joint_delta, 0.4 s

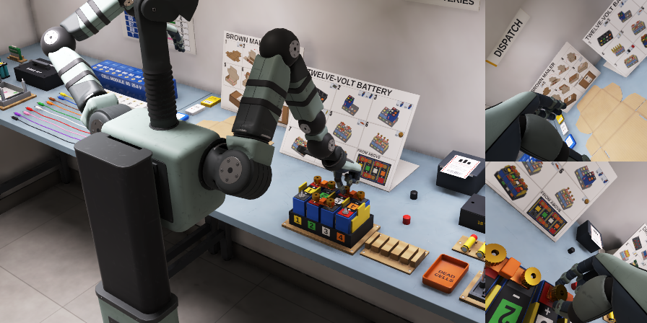R joints 144 -8 -5 131 3 22 22, 463 -241 120, 1 0 -100, 95 -31 1, 5, tips 6 26 103, 18 51 106, 6 37 54, -8 34 49. L joints 170 60 50 103 84 -19 -53, 435 359 401, 0 0 -100, -100 0 0, 81, tips 13 10 103, 18 -89 104, 3 -89 105, -11 -90 102. Torso joints 739. Base. Camera -854 -1016 1087, 66 57 -50, 63 -78 -6

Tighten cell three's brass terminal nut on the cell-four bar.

R502543465504422520348502t500499500i500501500m500500501r500500501 L500500500501500500501500 B500500500
